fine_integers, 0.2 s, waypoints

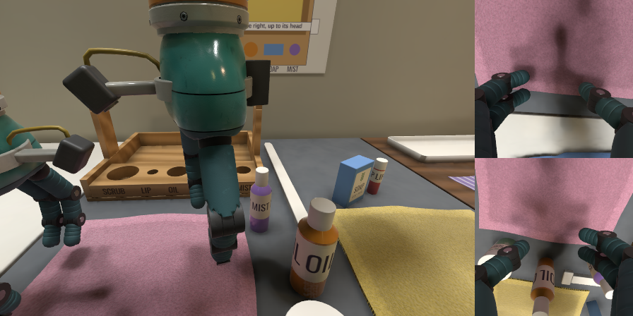R 352 -15 862, 0 0 -100, 99 12 0, 54, tips 0 -36 145, 12 35 146, -12 35 146. L 370 163 811, 1 1 -100, -100 8 -1, 54, tips 0 36 145, 12 -34 146, -12 -34 146. Base. Head -9 26. Camera 194 -14 997, 89 -14 -43, -15 -99 0
35190,-1550,86164,20881,23439,-54,5399,0,-3607,14540,1152,3502,14635,-1152,3501,14635,36988,16304,81066,-21189,23036,29,5371,0,3633,14529,1152,-3449,14629,-1152,-3449,14629,0,0,0,-1506,4498

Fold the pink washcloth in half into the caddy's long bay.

35159,-1747,83364,22467,21927,-56,5445,0,-3649,14542,1152,3547,14642,-1152,3547,14642,36989,16304,80366,-21175,23039,7,5419,0,3556,14469,1152,-3546,14629,-1152,-3546,14629,-6,-3,1,-1478,4496
